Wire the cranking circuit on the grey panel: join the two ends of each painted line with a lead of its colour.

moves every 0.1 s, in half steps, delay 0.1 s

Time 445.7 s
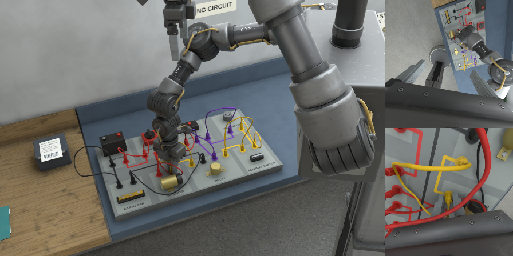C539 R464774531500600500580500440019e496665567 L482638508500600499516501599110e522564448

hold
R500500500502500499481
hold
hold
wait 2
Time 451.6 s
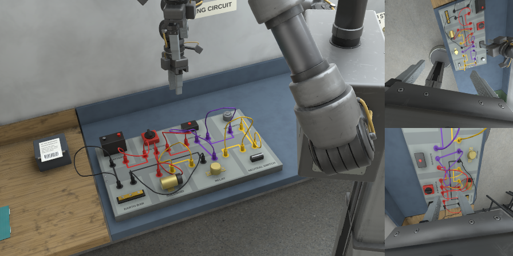C539 R474710568496597476541480411040e531627615 L482638509500600499516501599110e522564448

R556510585471550483500
R560510580472550481500
R564510575474550479500
R564510565475548478500
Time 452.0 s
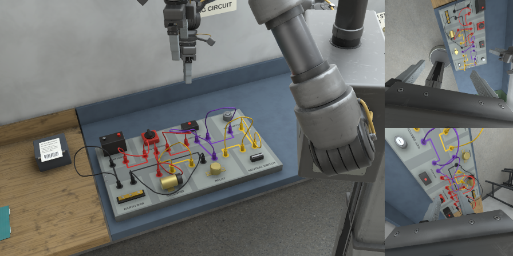C539 R483712583495592461512462408040e545632624 L482638508500600500516500599110e522564448

R562508554480546478500
R550508541485538481500
R535506527490528485500
R521504512494514492500
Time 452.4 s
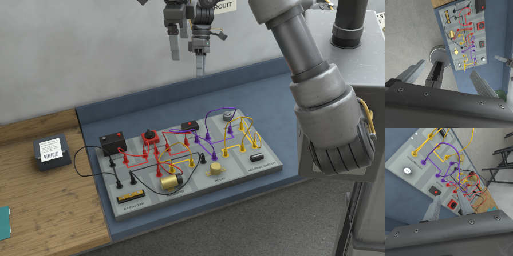C539 R495714594494586450479449416040e560637629 L482638509500600499516501599110e522564448

R510502508497508495500
hold
hold
hold
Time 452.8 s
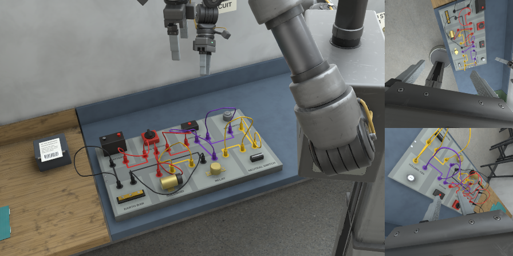C539 R498715596493585447471448420040e563638630 L482638508500600499516501599110e522564448

hold
hold
hold
hold
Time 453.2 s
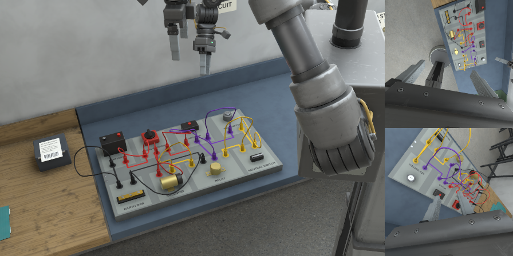C539 R498715596493585447471448420040e563638630 L482638508500600499516501599110e523564448

hold
hold
hold
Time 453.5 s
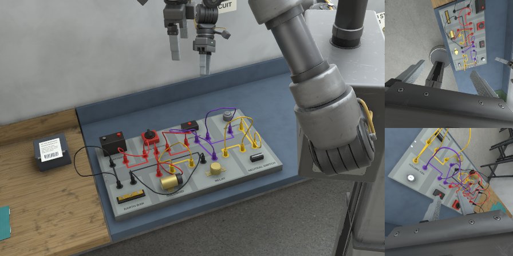C539 R498715596493585447471448420040e563638630 L482638508500600499516501599110e523564448

hold
hold
hold
hold
hold
R502500499
done
